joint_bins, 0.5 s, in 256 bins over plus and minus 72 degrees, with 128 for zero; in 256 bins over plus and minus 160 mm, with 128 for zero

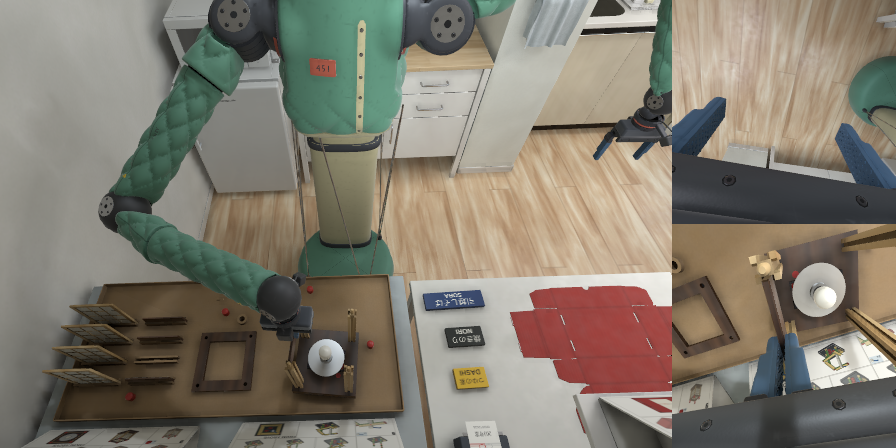R joints 51 38 -65 109 61 -98 66, 690 -115 264, 0 0 -100, 6 100 0, 5. L joints 26 127 -91 114 115 -28 -29, 149 848 316, 0 0 -100, 0 -100 0, 110. Torso joints 943. Base. Camera 983 25 1146, -57 -4 -82, -2 100 -3

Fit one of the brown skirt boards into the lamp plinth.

123 125 122 120 117 132 126 15 128 128 128 128 128 128 128 255 128 128 128 128
